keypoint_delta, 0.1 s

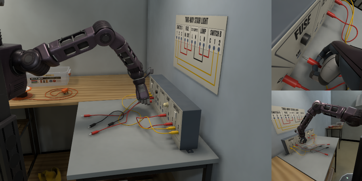R 65 450 1113, 22 88 43, 16 40 -90, 2, tips 15 28 90, 16 47 92, 6 38 53, -9 35 47, -18 35 43. Base. Camera 1309, 0 32 95, 100 0 0

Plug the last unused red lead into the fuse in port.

R508501502500501497499498505t502516491i503484490m500500500r500500500l500500500 B500500500
